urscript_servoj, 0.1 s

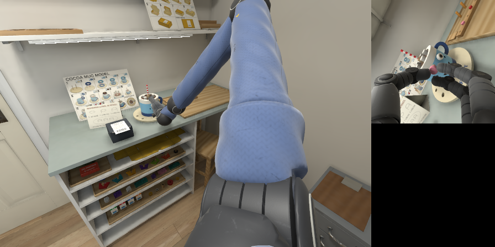R joints -25 125 -21 120 7 -68 -68, 724 -780 126, 75 -64 -18, -42 -24 -88, 6, tips 0 -17 158, 15 16 161, -15 7 159. Torso joints 623. Base. Head -60 32. Camera 99 -86 561, 43 -73 -53, -86 -51 0
servoj([-0.4280, 2.1796, -0.3646, 2.0954, 0.1172, -1.1828, -1.1834])
rq_move(245)
set_thumb([0.000, -0.017, 0.158])
set_index([0.015, 0.016, 0.161])
set_middle([-0.015, 0.007, 0.159])
set_torso([0.623])
set_base([0.000, 0.000, 0.0000])
set_head([-1.0399, 0.5530])

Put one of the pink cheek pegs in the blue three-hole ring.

servoj([-0.5588, 2.2196, -0.2824, 2.0781, 0.0754, -1.3009, -1.3163])
rq_move(255)
set_thumb([0.000, -0.014, 0.157])
set_index([0.015, 0.011, 0.159])
set_middle([-0.015, 0.006, 0.159])
set_base([0.000, 0.000, -0.0001])
